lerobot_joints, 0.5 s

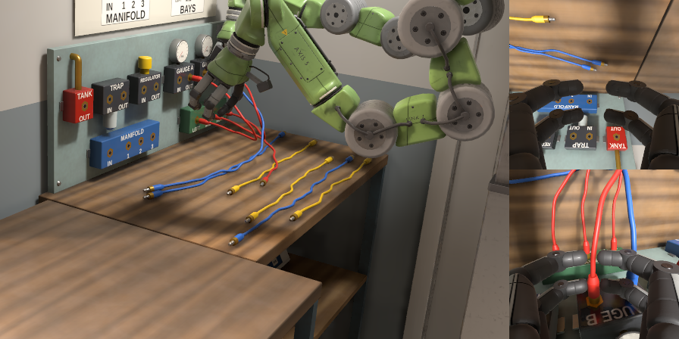R joints 6 60 28 16 61 -132 -42, 699 -206 180, 0 21 -98, 3 98 21, 9, tips 19 -14 130, 18 11 129, -18 13 129, -18 -15 130. L joints 12 -30 87 81 66 -149 -38, 490 260 209, 43 0 -90, 0 100 0, 23, tips 19 19 131, 18 -19 131, -18 -20 131, -18 20 131. Torso joints 706. Base. Camera -218 1524 589, 40 -86 -32, -89 -45 9
{"right_j1.pos": 5.6, "right_j2.pos": 60.1, "right_j3.pos": 27.7, "right_j4.pos": 16.2, "right_j5.pos": 60.9, "right_j6.pos": -132.1, "right_j7.pos": -42.4, "right_grip.pos": 7, "right_thumb_x.pos": 18.6, "right_thumb_y.pos": -14.2, "right_thumb_z.pos": 129.8, "right_index_x.pos": 18.4, "right_index_y.pos": 11.1, "right_index_z.pos": 129.3, "right_middle_x.pos": -18.4, "right_middle_y.pos": 13.5, "right_middle_z.pos": 129.3, "right_ring_x.pos": -18.4, "right_ring_y.pos": -15.4, "right_ring_z.pos": 129.6, "left_j1.pos": 11.9, "left_j2.pos": -29.9, "left_j3.pos": 86.8, "left_j4.pos": 81.0, "left_j5.pos": 66.4, "left_j6.pos": -148.6, "left_j7.pos": -37.9, "left_grip.pos": 18, "left_thumb_x.pos": 18.7, "left_thumb_y.pos": 19.4, "left_thumb_z.pos": 130.8, "left_index_x.pos": 18.4, "left_index_y.pos": -19.4, "left_index_z.pos": 130.6, "left_middle_x.pos": -18.4, "left_middle_y.pos": -19.5, "left_middle_z.pos": 130.9, "left_ring_x.pos": -18.4, "left_ring_y.pos": 19.6, "left_ring_z.pos": 130.6, "t1.pos": 706.4, "forward.pos": 0.0, "left.pos": 0.0, "turn_left.pos": 0.0}

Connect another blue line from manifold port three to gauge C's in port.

{"right_j1.pos": 6.0, "right_j2.pos": 58.9, "right_j3.pos": 32.3, "right_j4.pos": 14.3, "right_j5.pos": 62.9, "right_j6.pos": -134.9, "right_j7.pos": -40.4, "right_grip.pos": 18, "right_thumb_x.pos": 18.6, "right_thumb_y.pos": -19.3, "right_thumb_z.pos": 131.1, "right_index_x.pos": 18.4, "right_index_y.pos": 19.5, "right_index_z.pos": 130.4, "right_middle_x.pos": -18.4, "right_middle_y.pos": 20.0, "right_middle_z.pos": 130.4, "right_ring_x.pos": -18.4, "right_ring_y.pos": -19.8, "right_ring_z.pos": 130.4, "left_j1.pos": 9.3, "left_j2.pos": -28.2, "left_j3.pos": 85.9, "left_j4.pos": 78.3, "left_j5.pos": 61.9, "left_j6.pos": -147.5, "left_j7.pos": -32.9, "left_grip.pos": 18, "left_thumb_x.pos": 17.9, "left_thumb_y.pos": 19.7, "left_thumb_z.pos": 130.9, "left_index_x.pos": 18.4, "left_index_y.pos": -19.9, "left_index_z.pos": 130.6, "left_middle_x.pos": -18.4, "left_middle_y.pos": -20.0, "left_middle_z.pos": 131.3, "left_ring_x.pos": -18.4, "left_ring_y.pos": 20.2, "left_ring_z.pos": 131.0, "t1.pos": 706.4, "forward.pos": 0.1, "left.pos": 0.0, "turn_left.pos": 0.0}
